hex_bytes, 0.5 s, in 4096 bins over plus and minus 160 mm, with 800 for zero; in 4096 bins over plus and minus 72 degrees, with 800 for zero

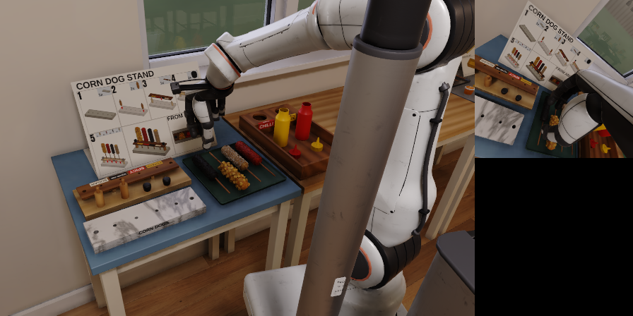R -72 538 884, 3 100 0, -40 1 92, 48, tips 22 31 177, 33 100 178, 9 100 178, -14 57 94, -31 55 85. Base. Camera 749, 2 56 83, 100 -4 0

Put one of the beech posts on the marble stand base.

E049C8A717F67FF776D3F8148DF7CE7F37817E08007657D98028087CC7FC8087D4800800800
